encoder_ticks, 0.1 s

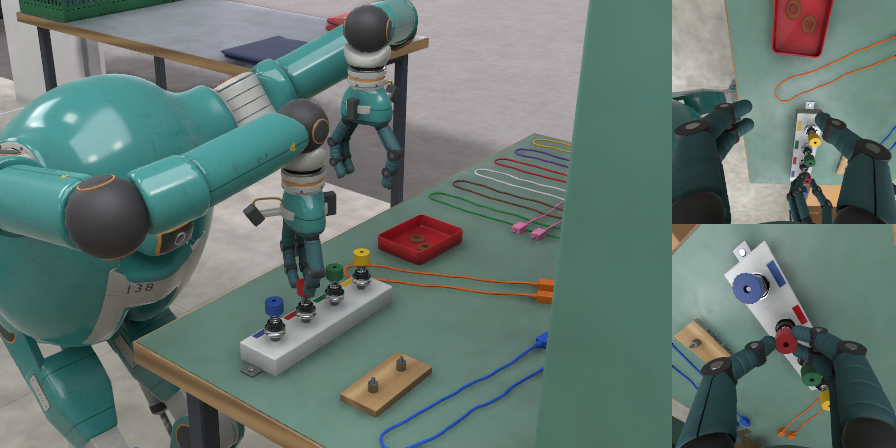R joints 128 40 -70 102 102 -96 -60, 437 29 96, 1 0 -100, -88 47 -1, 15, tips 0 -17 144, 12 16 145, -12 16 146. L joints 151 99 -88 131 -57 98 66, 358 258 175, 1 0 -100, 100 2 1, 69, tips 0 44 145, 12 -43 147, -12 -42 147. Torso joints 325. Base. Camera 1192 -771 704, -60 68 -42, 75 66 0
3507,2501,1250,3207,3208,960,1361,15,0,-17,144,12,16,145,-12,16,146,3771,3171,1044,3534,1394,3160,2794,69,0,44,145,12,-43,147,-12,-42,147,325,0,0,2048

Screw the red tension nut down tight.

3526,2509,1228,3209,3223,980,1670,0,0,-4,139,12,6,142,-12,4,142,3772,3172,1044,3534,1395,3160,2794,69,0,44,146,12,-43,147,-12,-43,147,325,0,0,2048
